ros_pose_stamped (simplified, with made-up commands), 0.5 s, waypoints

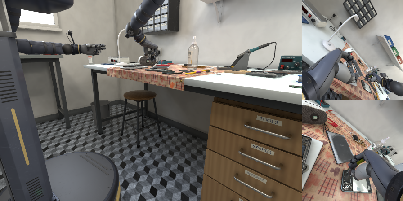R 587 -106 817, 18 -5 -98, 93 -31 19, 1, tips 15 38 123, 24 58 125, 6 51 123, -10 41 57, -22 41 52. L 469 231 905, 29 -96 0, -96 -29 0, 35, tips 15 -22 124, 24 -72 125, 6 -72 125, -10 -40 66, -22 -39 59. Base. Camera -222 -693 856, 77 56 -29, 59 -81 0
right_pose: {position: {x: 0.5867, y: -0.1065, z: 0.8167}, orientation: {x: 0.808, y: 0.582, z: 0.059, w: 0.075}}
right_gripper: {position: 0.0012}
right_thumb: {thumb_x: 0.0152, thumb_y: 0.0381, thumb_z: 0.1232}
right_index: {index_x: 0.0237, index_y: 0.0577, index_z: 0.1254}
right_middle: {middle_x: 0.0064, middle_y: 0.0509, middle_z: 0.1231}
right_ring: {ring_x: -0.0097, ring_y: 0.0408, ring_z: 0.0574}
right_little: {little_x: -0.0215, little_y: 0.0409, little_z: 0.0521}
left_pose: {position: {x: 0.4694, y: 0.2306, z: 0.9053}, orientation: {x: 0.567, y: -0.421, z: 0.570, w: 0.420}}
left_gripper: {position: 0.0349}
left_thumb: {thumb_x: 0.0154, thumb_y: -0.0221, thumb_z: 0.1241}
left_index: {index_x: 0.0236, index_y: -0.0720, index_z: 0.1252}
left_middle: {middle_x: 0.0060, middle_y: -0.0719, middle_z: 0.1253}
left_ring: {ring_x: -0.0097, ring_y: -0.0399, ring_z: 0.0657}
left_little: {little_x: -0.0216, little_y: -0.0385, little_z: 0.0593}
base: {forward: 0.0000, left: 0.0000, turn_left: 0.000}

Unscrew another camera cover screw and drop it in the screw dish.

right_pose: {position: {x: 0.5860, y: -0.1091, z: 0.8065}, orientation: {x: 0.665, y: 0.742, z: 0.072, w: 0.057}}
right_gripper: {position: 0.0000}
right_thumb: {thumb_x: 0.0171, thumb_y: 0.0534, thumb_z: 0.1167}
right_index: {index_x: 0.0220, index_y: 0.0473, index_z: 0.1215}
right_middle: {middle_x: 0.0060, middle_y: 0.0464, middle_z: 0.1209}
right_ring: {ring_x: -0.0105, ring_y: 0.0415, ring_z: 0.0567}
right_little: {little_x: -0.0211, little_y: 0.0407, little_z: 0.0521}
left_pose: {position: {x: 0.4712, y: 0.2304, z: 0.9043}, orientation: {x: 0.568, y: -0.421, z: 0.569, w: 0.420}}
left_gripper: {position: 0.0346}
left_thumb: {thumb_x: 0.0156, thumb_y: -0.0221, thumb_z: 0.1244}
left_index: {index_x: 0.0236, index_y: -0.0715, index_z: 0.1252}
left_middle: {middle_x: 0.0060, middle_y: -0.0720, middle_z: 0.1253}
left_ring: {ring_x: -0.0098, ring_y: -0.0399, ring_z: 0.0657}
left_little: {little_x: -0.0214, little_y: -0.0390, little_z: 0.0587}
